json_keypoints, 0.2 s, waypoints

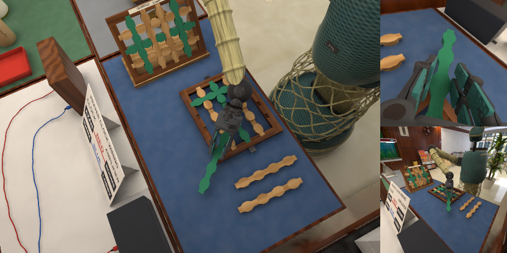R 803 136 98, 66 49 -57, 60 -80 -1, 33. Camera 978 395 1036, -13 -39 -91, -88 47 -7
{"arm": {"points": [723.5, 77.1, 166.4, 786.8, 157.7, 98.6, 818.3, 115.3, 98.2]}}

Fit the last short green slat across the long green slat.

{"arm": {"points": [663.4, 76.0, 162.6, 743.7, 138.5, 95.5, 761.9, 99.2, 94.6]}}
